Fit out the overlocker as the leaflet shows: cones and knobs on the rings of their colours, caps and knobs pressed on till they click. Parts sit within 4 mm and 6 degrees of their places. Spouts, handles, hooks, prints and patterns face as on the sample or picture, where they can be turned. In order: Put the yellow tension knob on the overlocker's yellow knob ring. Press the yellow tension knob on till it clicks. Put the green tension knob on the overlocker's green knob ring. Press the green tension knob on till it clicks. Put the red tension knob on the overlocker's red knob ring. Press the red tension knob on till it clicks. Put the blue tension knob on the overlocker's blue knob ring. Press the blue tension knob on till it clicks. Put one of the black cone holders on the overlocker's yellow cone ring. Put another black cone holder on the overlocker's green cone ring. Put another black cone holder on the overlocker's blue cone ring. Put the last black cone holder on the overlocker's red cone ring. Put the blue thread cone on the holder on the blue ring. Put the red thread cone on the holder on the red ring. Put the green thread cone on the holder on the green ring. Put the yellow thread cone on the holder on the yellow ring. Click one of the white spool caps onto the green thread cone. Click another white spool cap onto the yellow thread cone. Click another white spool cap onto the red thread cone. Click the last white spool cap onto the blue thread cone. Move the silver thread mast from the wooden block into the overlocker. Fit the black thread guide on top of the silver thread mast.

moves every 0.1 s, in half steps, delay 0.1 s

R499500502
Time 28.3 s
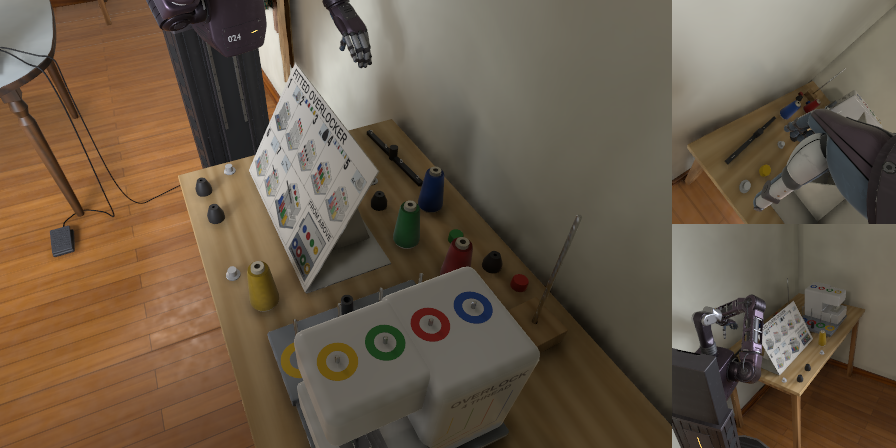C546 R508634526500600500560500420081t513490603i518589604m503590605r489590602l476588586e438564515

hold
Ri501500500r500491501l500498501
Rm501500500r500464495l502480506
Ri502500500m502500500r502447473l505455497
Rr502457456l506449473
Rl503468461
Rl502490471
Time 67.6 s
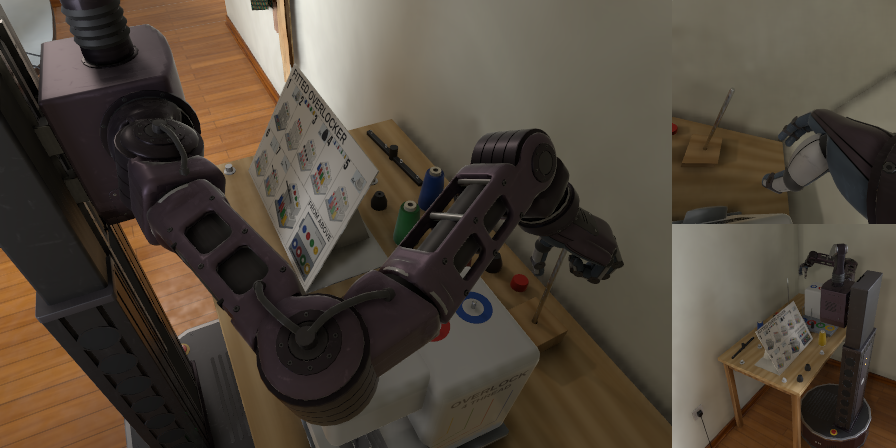C546 R567615341506600500599494489048t513509605i520569605m505569605r492534555l482533550e493588298

hold
hold
R497508515509504504500
R496518531516508510500
R494528544523512515500
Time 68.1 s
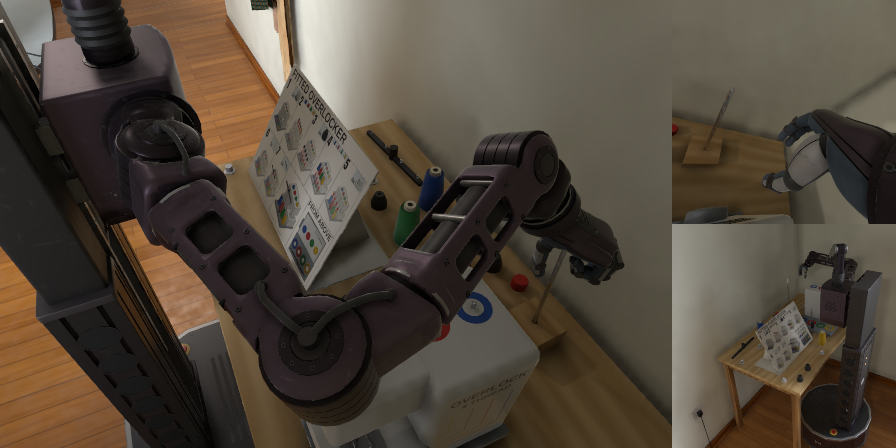C546 R567616342505600502599496488048t513509605i520569605m505569605r492534555l482533550e493588298

R490530550529516517500
R487532552532518517500
R487530549530518518500e512502510
R486526548528520519500
R486522546526522520500
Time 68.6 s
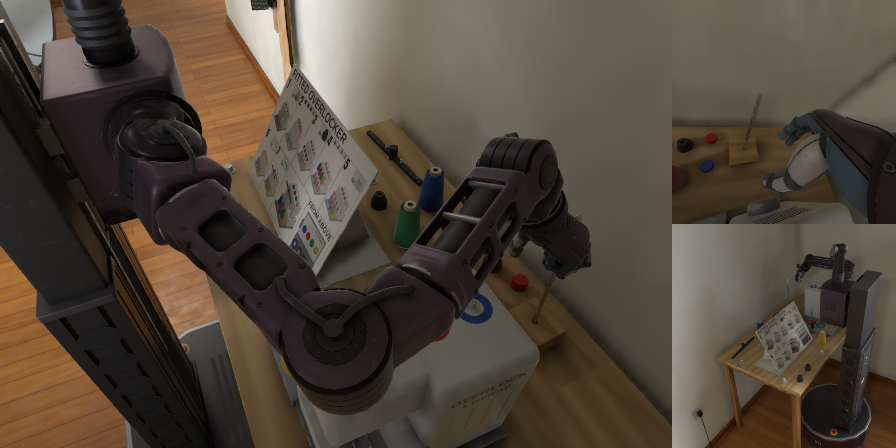C546 R564625356491595529595517475048t513509605i520569605m505569605r492534555l482533550e498590302

R485522541524522521500
R485522541524522521500e509502509
R486520539524522521500e509498509
R485516537523524522500
R484516535521524523500
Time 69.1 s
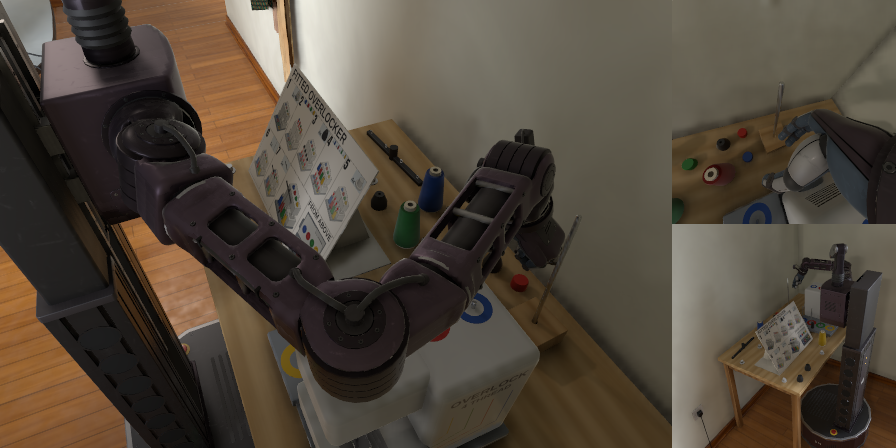C546 R561629366483585550585538464048t513509605i520569605m505569605r492534555l482533550e500591304

R485514532521524523500
R486512530521526523500
R486512530519526524500
R486510530517526525500
R486510530517526525500
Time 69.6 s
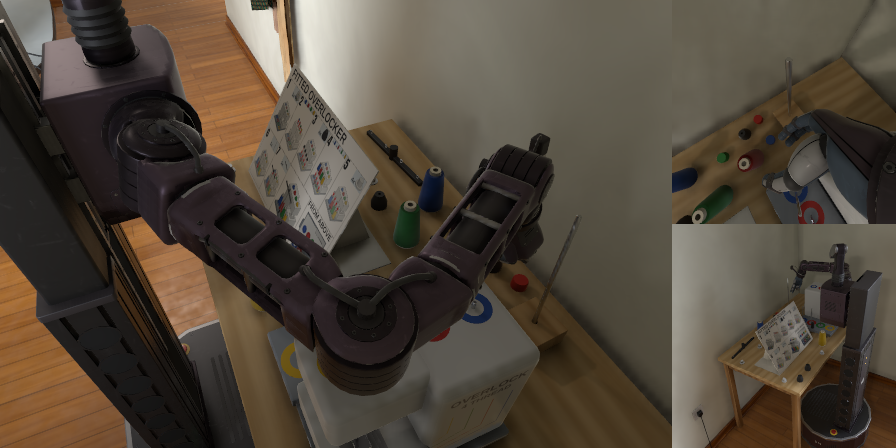C546 R558633374480570569565562456048t513509605i520569605m505569605r492534555l482533550e502593307

R487508527516526526500
R488508524516526526500
R488506524516526526500
R488506524513526525500
R489504522513526525500
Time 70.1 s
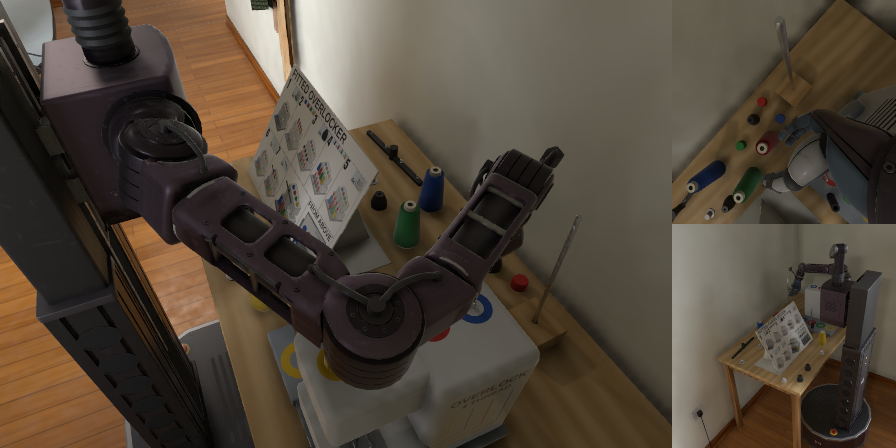C546 R555635381483555582538580454048t513509605i520569605m505569605r492534555l482533550e504596309

R489504522513528525500
R490504521511528526500
R490504521512526528500
R492502520512526528500
R491502518509528527500
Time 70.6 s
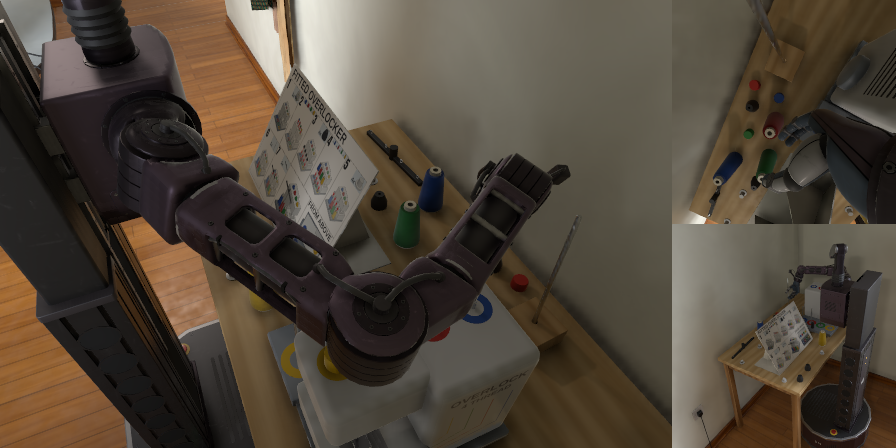C546 R553636387493542590507591458048t513509605i520569605m505569605r492534555l482533550e505597311

R490502519509528527500
R490502521509526527500
R494500519509526527500
R496500518509526529500
R495500516509526529500
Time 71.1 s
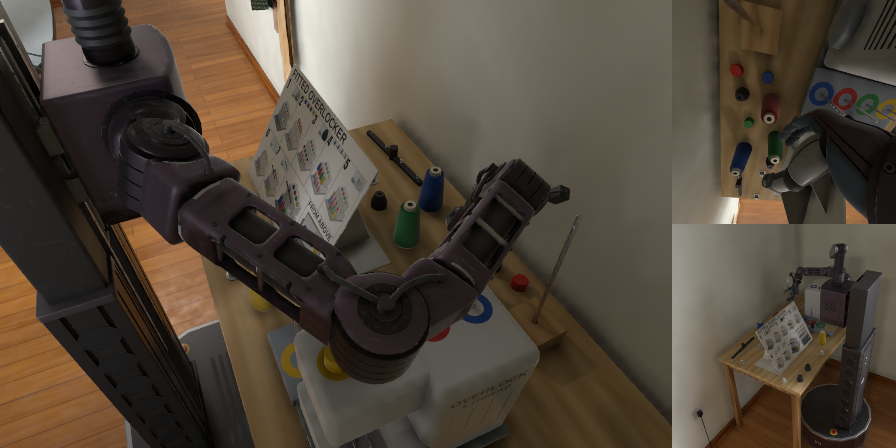C546 R552636392506534594476592469048t513509605i520569605m505569605r492534555l482533550e506599312

R493500517509526527500
R494498519509526527500
R494498519509526529500
R496498518507526530500
R498498517508526528500
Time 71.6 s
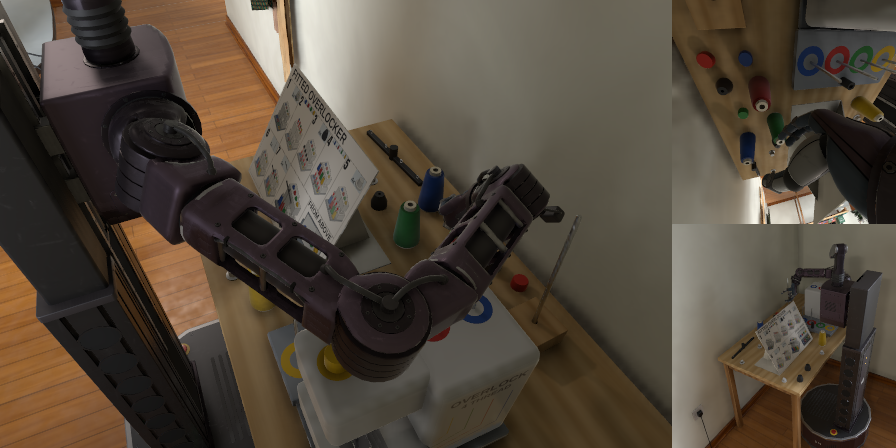C546 R551636396520530593447583485048t513509605i520569605m505569605r492534555l482533550e506601313

R498498517508526528500
R499498519509524529500
R499498519509524529500e505498506
R499498521509526529500e505498506
R499496521509526529500
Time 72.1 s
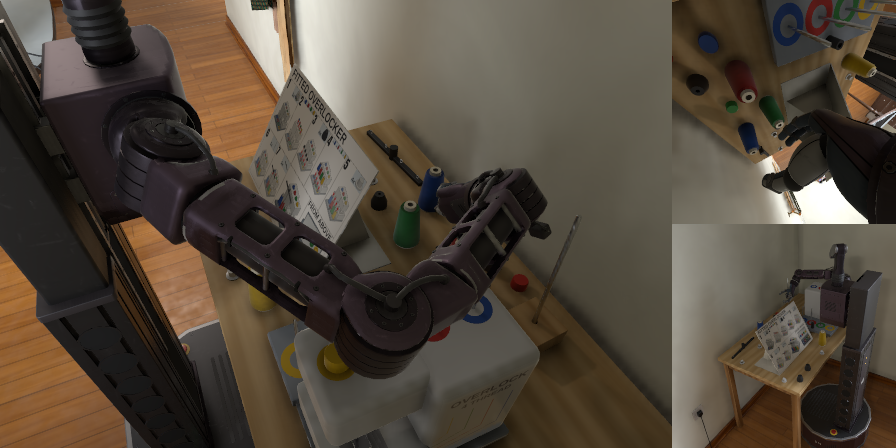C546 R552636400533531589426567504048t513509605i520569605m505569605r492534555l482533550e507602315

R499498521509524529500
R500498522509524529500
R503498523509526529500
R503496523509526529500
R504498525509526529500
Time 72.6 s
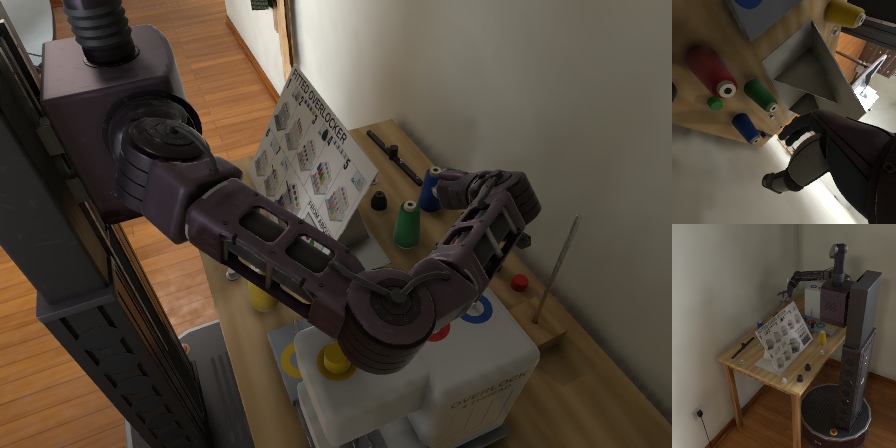C546 R553635405544534583415544527048t513509605i520569605m505569605r492534555l482533550e508603317

R505498527509526529500
R505498527509526527500
R505500527509526527500
R506500529510526528500
R509500529510526528500
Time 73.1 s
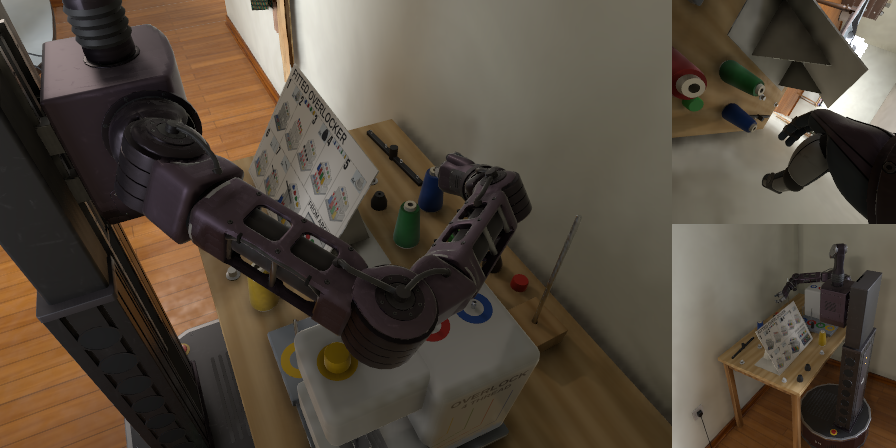C546 R555635411553541575415519550048t513509605i520569605m505569605r492534555l482533550e509605319

R509500529509528527500
R510502528508528525500
R510502528508528525500
R511504530509528527500
R511504530509528527500
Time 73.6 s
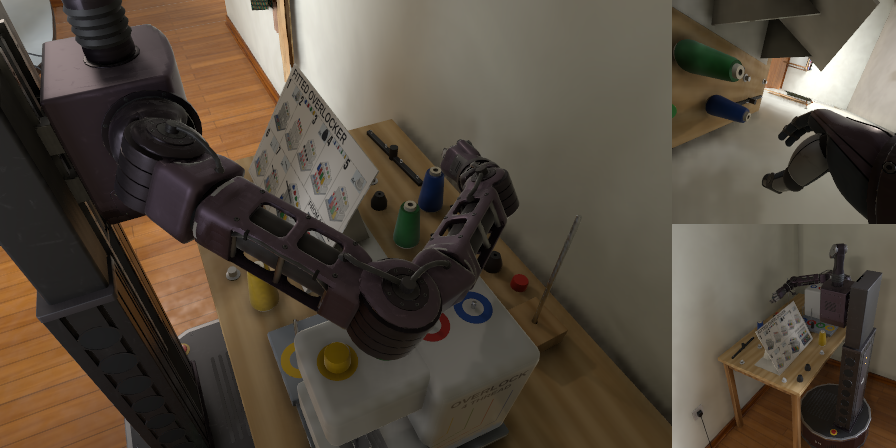C546 R558636419559550563430492571048t513509605i520569605m505569605r492534555l482533550e511607324

R510506528508530525500
R512508528508530523500
R511508526506530524500
R510510524506530524500
R508510525507530526500
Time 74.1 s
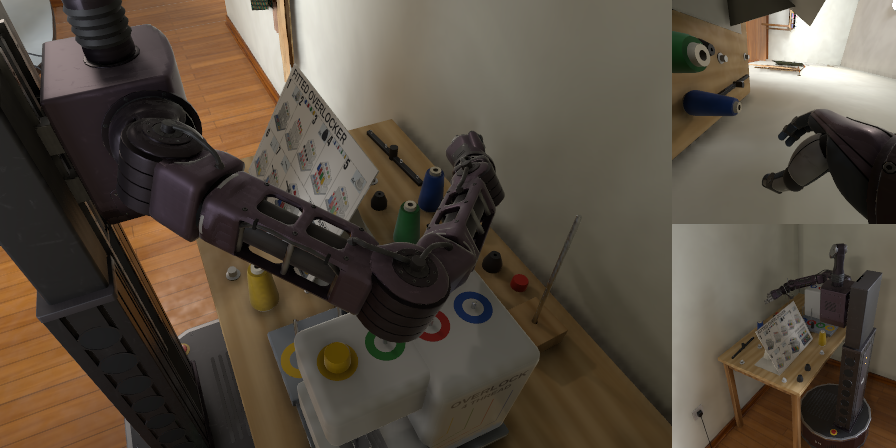C546 R562639425562559551455474585048t513509605i520569605m505569605r492534555l482533550e514603328

R508512523505530527500
R507512519504532525500
R507514517501532524500
R506514515502530526500
R506514511501530524500
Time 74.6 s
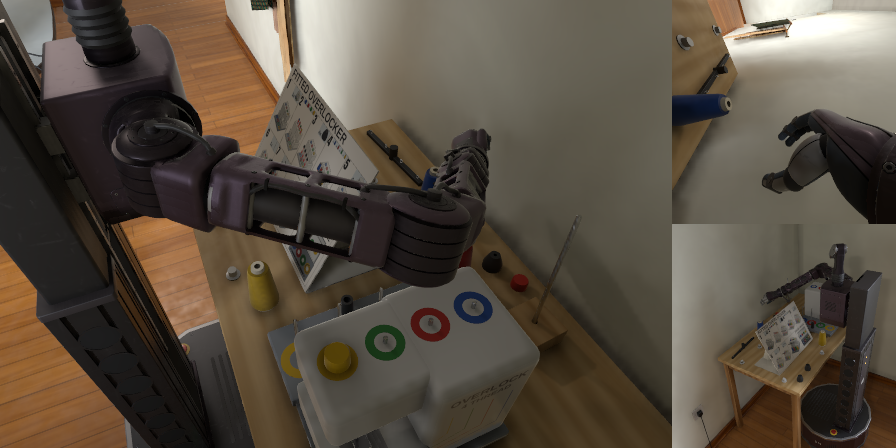C546 R564642430560570539484463592048t513509605i520569605m505569605r492534555l482533550e519591337

R505516509501530524500
R502516508500532525500
R501514506500532525500
R498512505501530524500
R497508504501518515500
